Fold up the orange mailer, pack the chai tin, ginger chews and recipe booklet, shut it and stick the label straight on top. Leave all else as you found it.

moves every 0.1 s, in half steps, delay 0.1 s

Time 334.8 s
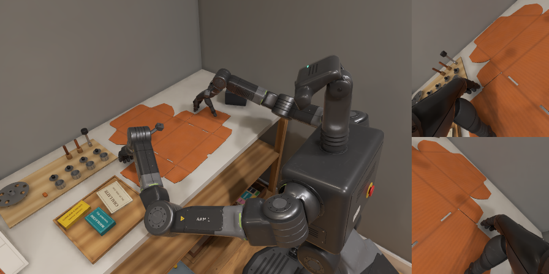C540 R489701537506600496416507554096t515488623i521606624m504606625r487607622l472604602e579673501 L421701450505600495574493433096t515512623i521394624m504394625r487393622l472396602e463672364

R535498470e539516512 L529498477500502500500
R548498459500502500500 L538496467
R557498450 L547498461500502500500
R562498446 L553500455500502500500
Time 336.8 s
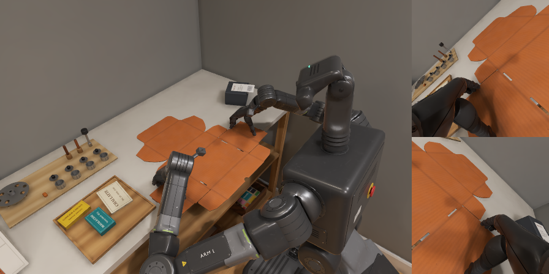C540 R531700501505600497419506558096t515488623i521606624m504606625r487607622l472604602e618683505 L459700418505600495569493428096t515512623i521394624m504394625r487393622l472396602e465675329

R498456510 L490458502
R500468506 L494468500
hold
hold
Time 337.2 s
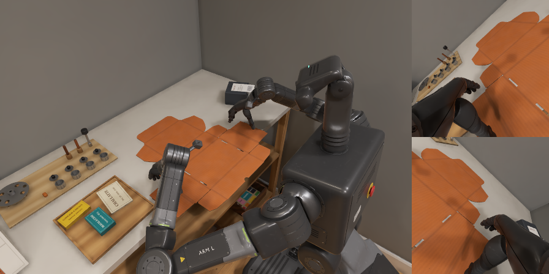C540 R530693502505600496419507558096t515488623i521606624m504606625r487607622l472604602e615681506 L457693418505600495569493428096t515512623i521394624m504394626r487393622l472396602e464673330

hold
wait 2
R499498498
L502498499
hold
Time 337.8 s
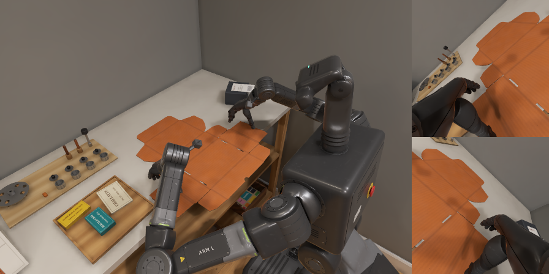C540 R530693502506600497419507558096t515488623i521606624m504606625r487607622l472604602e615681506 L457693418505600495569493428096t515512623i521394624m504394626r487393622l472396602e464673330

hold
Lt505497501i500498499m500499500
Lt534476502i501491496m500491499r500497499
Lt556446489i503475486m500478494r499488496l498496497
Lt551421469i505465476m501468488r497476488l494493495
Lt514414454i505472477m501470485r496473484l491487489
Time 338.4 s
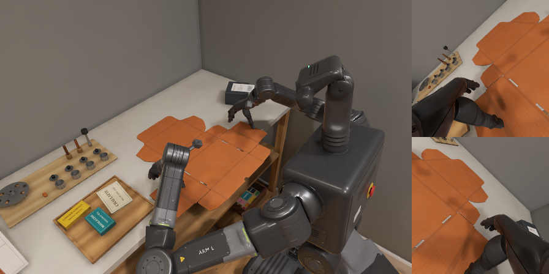C540 R530693502506600497419507558096t515488623i521606624m504606625r487607622l472604602e615681506 L457693418505600495569493428083t563476620i523378616m504377622r487384619l471395602e464673330

Lt485437463i503486486m501477484l491485486
Lr498490492l494489489
Lm500494493r499492492
Lt492496499i500497496l498496496
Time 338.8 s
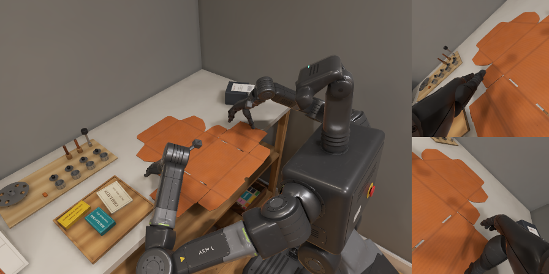C540 R530693502506600497419507558096t515488623i521606624m504606625r487607622l472604602e615681506 L457693418505600495569493428030t561399576i527359601m505348604r483360603l462382591e464673330

R495498476501502502500 L489502505503506503500l498495494
R480494437505504507500 L467508516509516505500t498499499l499496495
R467492405508504510500 L451514522513524505500t500499499
R464490398509502511500e432506491 L445516525516528507500
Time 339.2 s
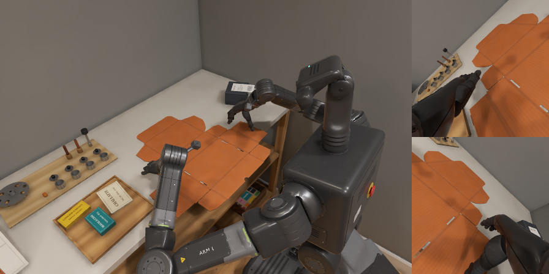C540 R527693494502600499420503560096t515488623i521606624m504606625r487607622l472604602e608683504 L453694421503600498564497423028t555397575i526359600m505347602r483355598l461379588e464674329

R464492398509502511500e431480500 L445516525516528507500
R466490397507504512500e424460505 L446514527516528508500
R467492399506504510500e414452501 L446516527516528508500
R467492399506502510500e406446491 L446516527518528506500
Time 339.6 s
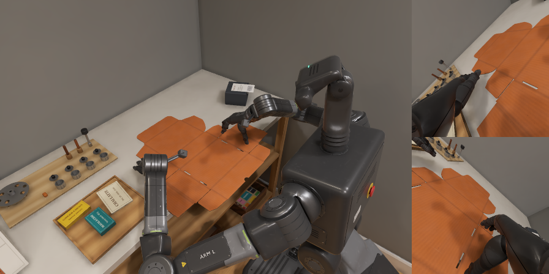C540 R519691473494600505422492562096t515488623i521606624m504606625r487607622l472604602e591677504 L441698427499600509547508412028t556396575i526359600m505347602r483355598l461380589e465676327

R466492397509502511500e395440481 L444516527518528506500
R467492399509504511500e390436470 L446516527516528507500
R467492399506504510500e387432456 L446516527516528508500
R467492399506504510500e389422442 L447514528516528508500
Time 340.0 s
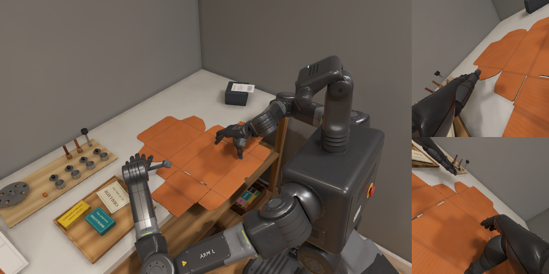C540 R511690452486598512424482563096t515488623i521606624m504606625r487607622l472604602e568664498 L429702433498598520527520406028t556396575i526359600m505347602r483355598l461380589e465679332

R473502414506502508500e411428442 L449518528516526507500
R483518438505502507500e439450452 L450520525514524507500
R493534466502500504500e468474470 L457526522511520506500
R498536486e484480487 L466528518509516505500
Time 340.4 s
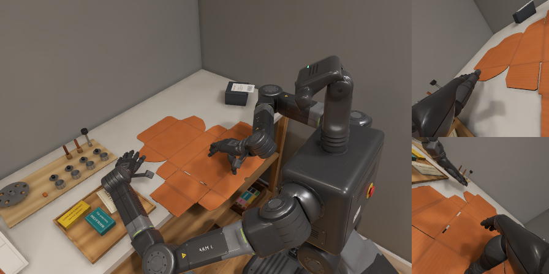C540 R505693436481597517427475563096t515488623i521606624m504606625r487607622l472604602e554652488 L417707438499595531509531405028t556396575i526359600m505347602r483355598l461380589e465681343

R501534497e494484496 L477532512506510504500
R503528501e498490496 L485536506
R502524499e498498496 L498530512
R504524498e499506498 L517514525
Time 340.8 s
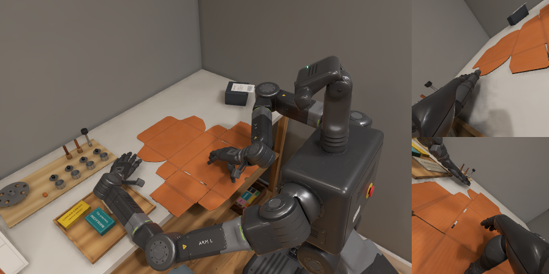C540 R505699436480597517427474563096t515488623i521606624m504606625r487607622l472604602e553650487 L412714441499594534502535406028t556396575i526359600m505347602r483355598l461380589e466683349

R504522500 L530502535
L536496539
L537498537
L535496538
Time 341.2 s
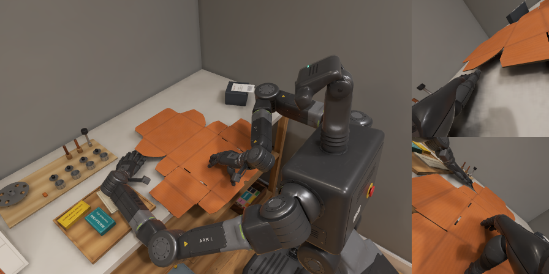C540 R505703436481597516426475563096t515488623i521606624m504606625r487607622l472604602e553651487 L418715448499594534502534406028t556396575i526359600m505347602r483355598l461380589e467685352

R500496500496502495500t500499500 L527496530
R497490499488502487500 L518498517
R497486497483500479500
R498484494479498476500e512486513
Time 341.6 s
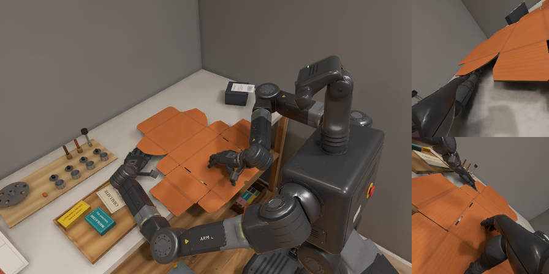C540 R505702435485598513426480564096t515487623i521606624m504606625r487607622l472604602e554652488 L422715453499594534502534406028t556396575i526359600m504347602r483355598l461380589e467685353

R496486495480498478500e508470510 Li501497495
R497486497482500482500e508472508 Li501496495
R499494498488500487500e507488506 Li501496494
R502504499493500494500 Li501497494
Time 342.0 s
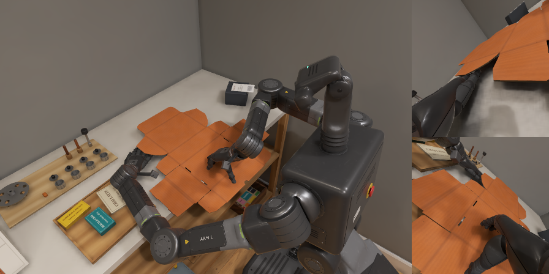C540 R504700434502600498424503565096t515487623i521606624m504606625r487607622l472604602e556647490 L422716453499594534503534406029t556396575i527358599m504347602r483355598l461380589e467685353

R502508499 Li500497495
Li500497494
Li500497494
R504504500 Li501497493
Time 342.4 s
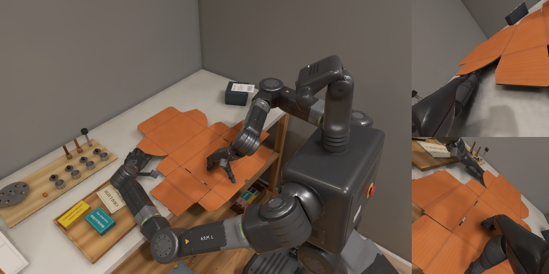C540 R504701434503600497424505565096t515487623i521606624m504606625r487607622l472604602e556647490 L422716453499594534503534406029t556396575i526357598m504347602r483355598l461380589e468685353

R504504500499500498500m501500501 Li501496492
hold
hold
L503494501
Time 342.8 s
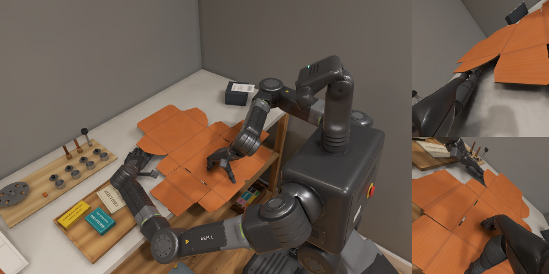C540 R504701434503600497424504565096t515488623i521606624m504606625r487607622l472604602e556647490 L422716453499594534502534406031t556396575i527354591m504347602r483355598l461380589e468685353

L503494503i500500501
hold
L503496501i500501502
Li500501502
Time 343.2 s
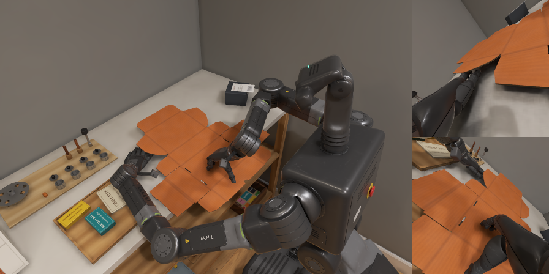C540 R504701434503600497424504565096t515487623i521606624m504606625r487607622l472604602e556647490 L422715453499594534503534406031t556396575i527354592m504347602r483355598l461380589e468685353

R504506498m500501501 Li500501502
R504508498 Li500501502
R504510498 Li500501502
R504512500
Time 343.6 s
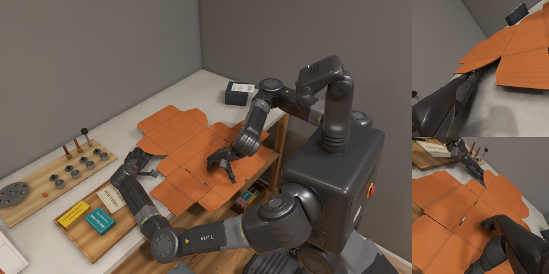C540 R504701434503600497424504565096t515488623i521606624m504607625r487607622l472604602e556647490 L422715453499594534502534406030t556396575i527356595m504347602r483355598l461380588e468685353

R503512501
Li500501501
hold
R504510498
hold
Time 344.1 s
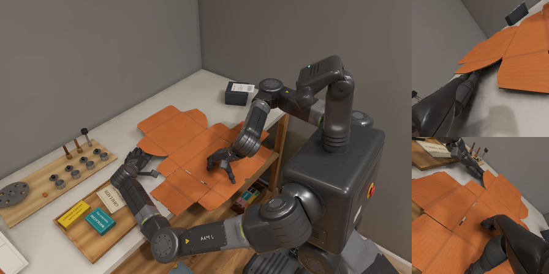C540 R504701434502600498424503565096t515488623i521606624m504606625r487607622l472604602e556648490 L422715453499594534502534406029t556396575i527357597m504347602r483355598l461379588e468685354

L503492501499502498500
R504512500 L510472502497512493500
R504514500 L517448504497522486500
L527430502495528483500
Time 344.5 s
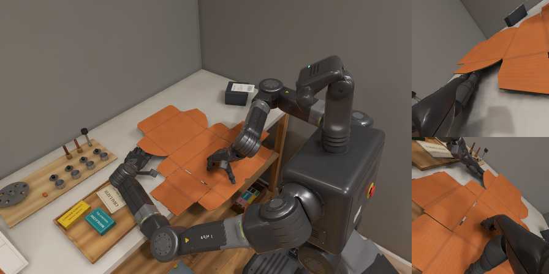C540 R504701434502600498424503565096t515488623i521606624m503607625r487607622l472604602e556648490 L423712453504594533498533406029t556396575i527357597m504347602r483355598l461379588e466682357

Rm501500501 L535430496492530482500
L548438491493530483500
Rm502501502 L560450488492530486500t503500498
R504518500m502501502 L573468487492528490500
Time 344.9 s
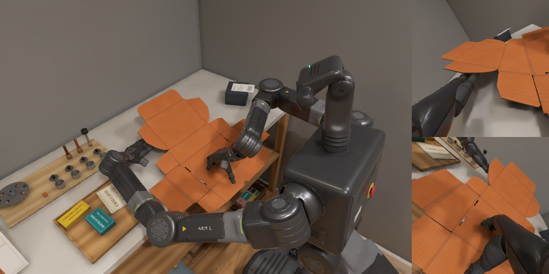C540 R504701434501600499424501565096t515488623i521606624m503606624r487607622l472604602e556647490 L432699452522594526483530406028t551395576i527357597m505347602r483355598l461379588e464675362

R504516500 L580480491492528492500t505501498
L584498489491528493500t507502498e501508491
R504514500 L583508487491526495500t509502498
Rm502501502 L574526474493518499500t509503499
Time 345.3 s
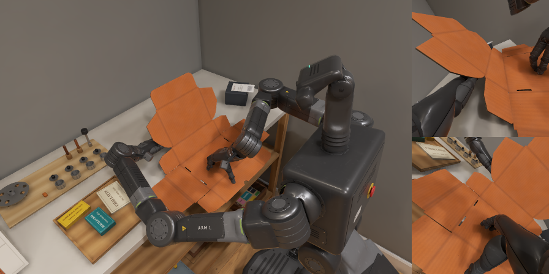C540 R504701434501600499424502565096t515488623i521606624m504606625r487607622l472604602e556648490 L448697449532594515466526409028t552395574i527357597m505347602r483355598l461379588e464677360

L562538461494508502500t507502500
R504510498m501501501 L550540458t506503500
L541538464498500501500t505502501
R502514499 L536536468t504503502
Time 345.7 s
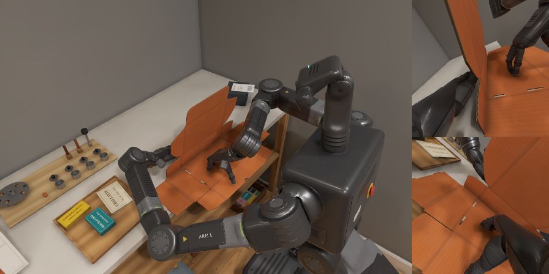C540 R504701434502600498424503565096t515487623i521606624m504607626r487607622l472604602e556648490 L460704442532594510462523411029t558396571i527357597m505347602r483355598l461379588e467684349

Rm501500500 L532530472t504503503
Rm501500500 L521518483t502502503
L506506498
R504514500m501500501 L482488518
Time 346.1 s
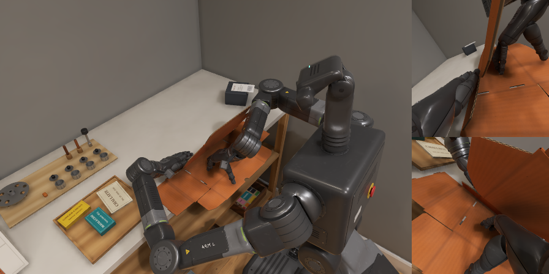C540 R504702434502600498425503566096t515487623i521606624m504607625r487607622l472604602e556648490 L465708437534594510462523410028t555395572i527357597m505347602r483355598l461379588e468687344

L460472538t504504504
Rm501499501 L450458547
L450448547503500501500
R504514498 L452454537505496502500t501501501
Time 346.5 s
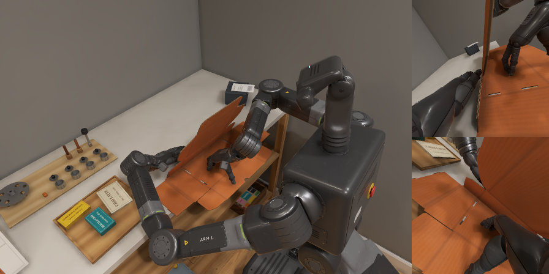C540 R504702434502600499424502565096t515487623i521606624m504607625r487607622l472604602e556648490 L457702444533594510462523410031t558398576i527357597m505347602r483355598l461379588e466681357

R504514498 L453466528505492502500
L454480515506490504500t500500499
L456488508506486504500t499499499
Rm501499502 L455494501506484504500t500499499
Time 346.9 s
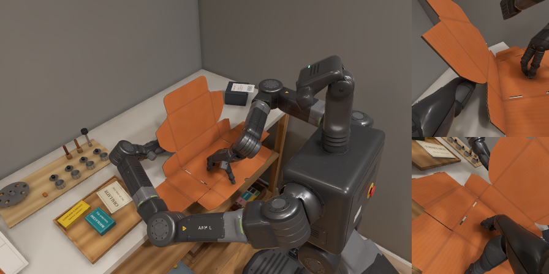C540 R504702434502600499424502565096t515487623i521606624m504607625r487607622l472604602e556648490 L447696449531594515467526409031t558398576i527357597m505347602r483355598l461379588e465676361

L454498499504486505500t499498499e493488494
L455500497504488505500e493488494
R504516500m502499502 L457500496504488505500t498499499e497490497
L475500497
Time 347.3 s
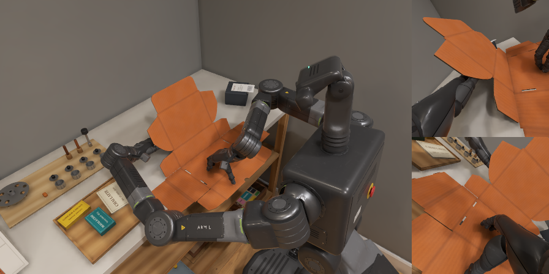C540 R504702434502600499424502566096t515487623i521606624m504606625r487607622l472604602e556648490 L437696449527594521475528407029t556397575i527357597m505347602r483355598l461379588e463674361

hold
R504514498 L503500501500500500500l500500499
Lt499500500
R504516498 Lt501500500l500501500
